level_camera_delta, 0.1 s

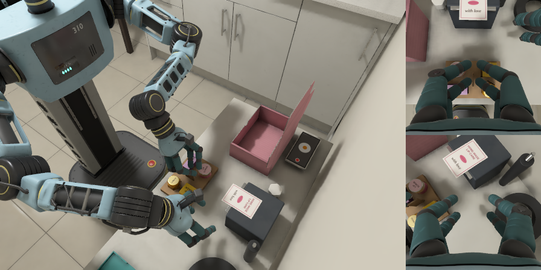R -19 654 236, 54 82 19, 34 -1 -94, 52, tips 19 -34 131, 19 34 131, -19 34 131, -19 -34 131. L -44 668 388, 46 82 -33, -58 -1 -82, 7, tips 19 13 129, 19 -11 129, -19 -11 129, -19 11 129. Base. Camera 755, -2 80 60, 100 2 0

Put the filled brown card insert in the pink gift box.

R500500500500500500501t500500500i500500500m500500500r500501500 L500514501500500500508t500503501i500495502m500495502r500504502
